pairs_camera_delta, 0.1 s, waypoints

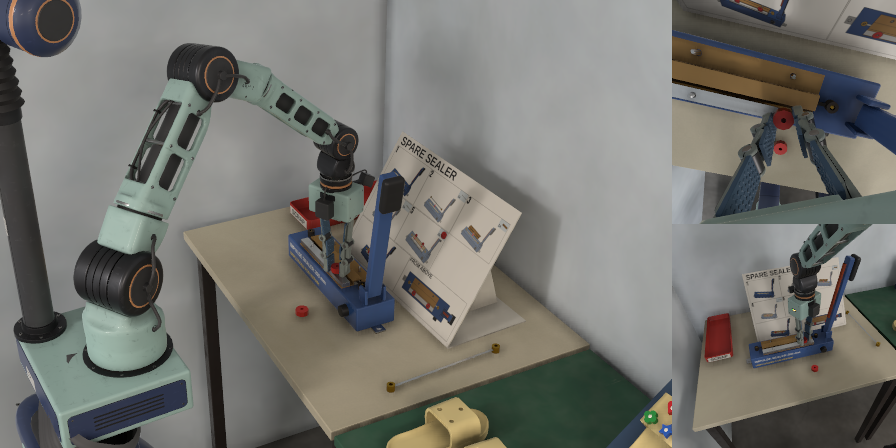R 2 80 2050, 1 87 50, 82 28 -49, 25. Camera 1979, 0 -87 -50

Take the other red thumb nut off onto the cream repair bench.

position x=+0 y=+0 z=+0 rotation rx=-0.1 ry=-1.0 rz=-0.1 grip=-25
